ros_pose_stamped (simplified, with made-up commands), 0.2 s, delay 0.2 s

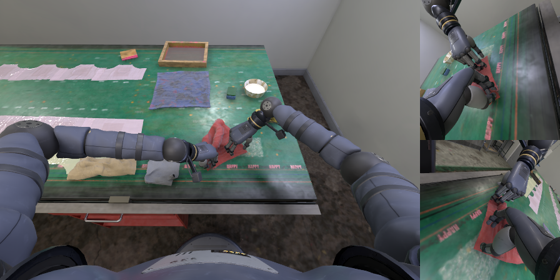R 506 -119 881, -1 2 -100, -37 93 2, 48, tips 15 15 125, 24 78 125, 6 78 125, -10 40 66, -21 39 60. L 432 5 882, 2 -3 -100, -54 84 -4, 0, tips 17 -41 123, 25 -55 126, 7 -53 125, -10 -43 56, -22 -42 51. Base. Head 0 55. Camera 122 0 1500, 57 0 -82, 0 -100 0
right_pose: {position: {x: 0.5056, y: -0.1193, z: 0.8810}, orientation: {x: 0.190, y: -0.982, z: -0.010, w: 0.004}}
right_gripper: {position: 0.0480}
right_thumb: {thumb_x: 0.0151, thumb_y: 0.0152, thumb_z: 0.1248}
right_index: {index_x: 0.0239, index_y: 0.0781, index_z: 0.1253}
right_middle: {middle_x: 0.0064, middle_y: 0.0783, middle_z: 0.1254}
right_ring: {ring_x: -0.0095, ring_y: 0.0402, ring_z: 0.0661}
right_little: {little_x: -0.0212, little_y: 0.0392, little_z: 0.0597}
left_pose: {position: {x: 0.4325, y: 0.0048, z: 0.8820}, orientation: {x: -0.280, y: 0.960, z: -0.018, w: 0.004}}
left_gripper: {position: 0.0000}
left_thumb: {thumb_x: 0.0171, thumb_y: -0.0405, thumb_z: 0.1228}
left_index: {index_x: 0.0245, index_y: -0.0551, index_z: 0.1256}
left_middle: {middle_x: 0.0068, middle_y: -0.0530, middle_z: 0.1248}
left_ring: {ring_x: -0.0100, ring_y: -0.0432, ring_z: 0.0560}
left_little: {little_x: -0.0221, little_y: -0.0416, little_z: 0.0513}
base: {forward: 0.0000, left: 0.0000, turn_left: 0.000}
head: {pan: 0.001, tilt: 0.960}

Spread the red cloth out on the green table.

right_pose: {position: {x: 0.5060, y: -0.1191, z: 0.8685}, orientation: {x: 0.189, y: -0.982, z: -0.013, w: 0.003}}
right_gripper: {position: 0.0478}
right_thumb: {thumb_x: 0.0152, thumb_y: 0.0150, thumb_z: 0.1248}
right_index: {index_x: 0.0234, index_y: 0.0777, index_z: 0.1252}
right_middle: {middle_x: 0.0064, middle_y: 0.0781, middle_z: 0.1253}
right_little: {little_x: -0.0210, little_y: 0.0392, little_z: 0.0597}
left_pose: {position: {x: 0.4335, y: 0.0022, z: 0.8758}, orientation: {x: -0.260, y: 0.965, z: -0.018, w: 0.003}}
left_thumb: {thumb_x: 0.0174, thumb_y: -0.0564, thumb_z: 0.1164}
left_index: {index_x: 0.0215, index_y: -0.0432, index_z: 0.1209}
left_middle: {middle_x: 0.0056, middle_y: -0.0436, middle_z: 0.1200}
left_ring: {ring_x: -0.0101, ring_y: -0.0434, ring_z: 0.0556}
left_little: {little_x: -0.0218, little_y: -0.0417, little_z: 0.0514}
